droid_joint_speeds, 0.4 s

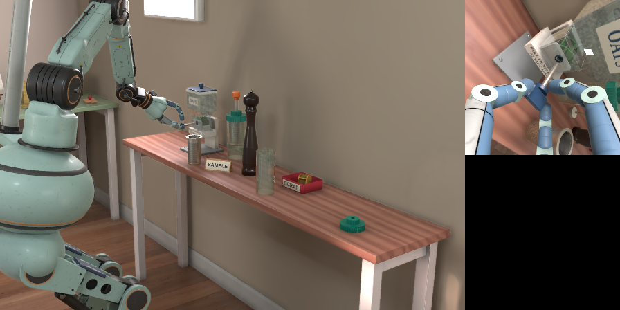R joints -42 43 102 67 -45 25, 537 324 130, 81 -7 -58, 23 -88 42, 30, tips 0 -21 145, 15 9 146, -23 19 150. Torso joints 163. Base. Camera -609 -1684 649, 55 79 -27, 82 -57 0

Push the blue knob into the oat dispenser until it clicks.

[0.02, 0.01, -0.09, 0.13, 0.07, -0.13, 0.90, 0.000, 0.000, 0.000, 0.000, 0.000, 0.000, 0.000, 0.000, 0.000, 0.000, 0.000, 0.000, 0.000]
